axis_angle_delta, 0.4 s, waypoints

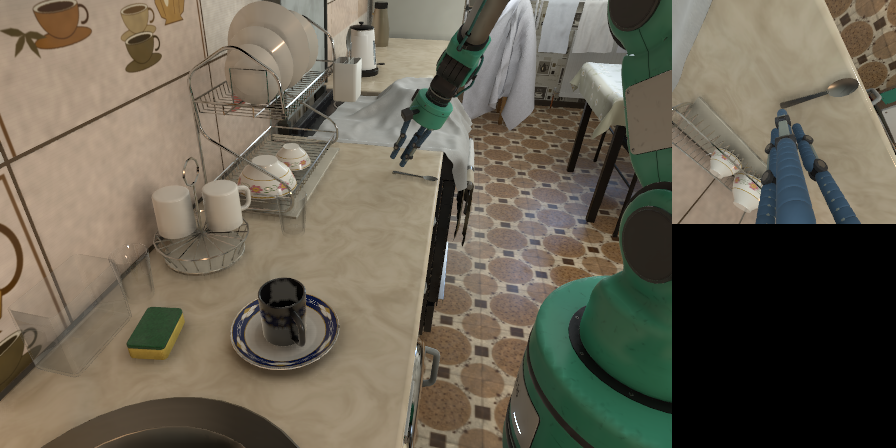R 445 -715 62, 41 -12 -90, -91 -13 -40, 26. Camera 326 521 607, 21 -82 -53, -97 -24 0

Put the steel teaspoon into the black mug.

position: 0.1 -3.8 -1.1; rotation: 0.50 -0.44 -0.74 17.7
